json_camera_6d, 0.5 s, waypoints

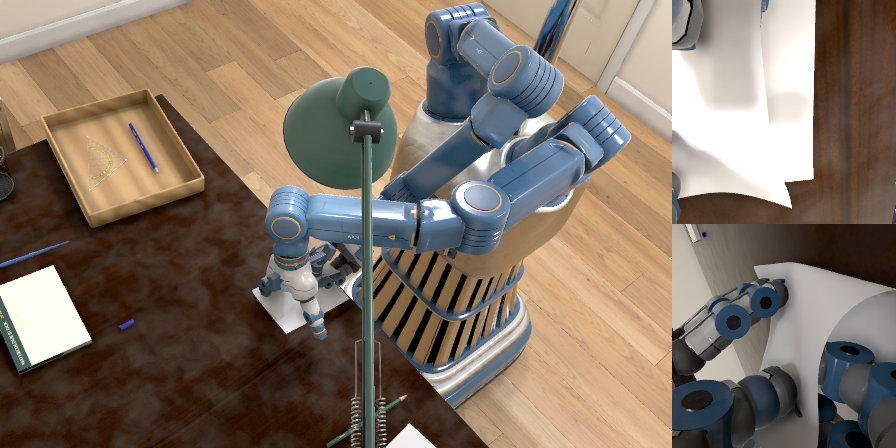R -32 89 1396, -75 66 -9, 41 56 72, 0, tips 0 -5 111, 15 18 117, -16 7 117. L -75 148 1352, 1 76 65, 63 50 -59, 115, tips 0 72 116, 15 -70 118, -15 -71 117. Camera 1175, 13 -63 -77
{"right": {"position": [-0.032, 0.089, 1.396], "rotation": [-0.524, -0.501, 0.689, 0.409, 0.561, 0.719], "gripper": 0.000, "thumb": [0.000, -0.005, 0.111], "index": [0.015, 0.018, 0.117], "middle": [-0.016, 0.007, 0.117]}, "left": {"position": [-0.075, 0.148, 1.352], "rotation": [0.777, -0.418, 0.471, 0.630, 0.503, -0.592], "gripper": 0.115, "thumb": [0.000, 0.072, 0.116], "index": [0.015, -0.070, 0.118], "middle": [-0.015, -0.071, 0.117]}}

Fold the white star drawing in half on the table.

{"right": {"position": [-0.032, 0.089, 1.396], "rotation": [-0.525, -0.500, 0.689, 0.409, 0.562, 0.719], "gripper": 0.019, "thumb": [0.000, -0.024, 0.116], "index": [0.015, 0.019, 0.118], "middle": [-0.015, 0.023, 0.118]}, "left": {"position": [-0.075, 0.149, 1.353], "rotation": [0.787, -0.407, 0.465, 0.617, 0.508, -0.601], "gripper": 0.115, "thumb": [0.000, 0.072, 0.116], "index": [0.015, -0.071, 0.117], "middle": [-0.014, -0.069, 0.118]}}
